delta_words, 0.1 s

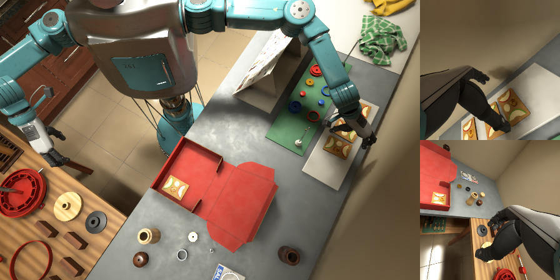R -535 683 247, -2 100 4, 29 4 -95, 62, tips 15 8 124, 21 85 125, 4 85 125. L 420 864 318, 0 100 0, -85 0 53, 96, tips 15 14 122, 21 -108 123, 4 -108 124. Base. Camera 984, -9 93 35, 100 10 0

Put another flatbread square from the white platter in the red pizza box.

R right 0 open 1t500500500i500500500m500500500 L right 2 down 47 tipaway 0t500501500i500500500m500500501 B500500500
